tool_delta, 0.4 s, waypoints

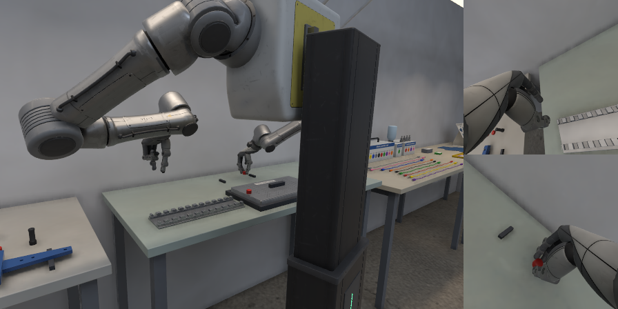R 73 359 1449, 1 100 0, -65 1 76, 14, tips 16 34 134, 26 63 135, 7 64 135, -11 45 61. L -246 224 942, 0 100 0, 78 0 -63, 20, tips 15 -26 134, 17 -76 136, 7 -47 80, -11 -43 71. Base. Camera 1261, 0 18 98, 100 -2 0

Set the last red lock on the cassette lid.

R501500484500500500486t500513496i499494498m499494497r500501499 L500500500500500500499t500500500i500500499m500500500r500500499 B500500500
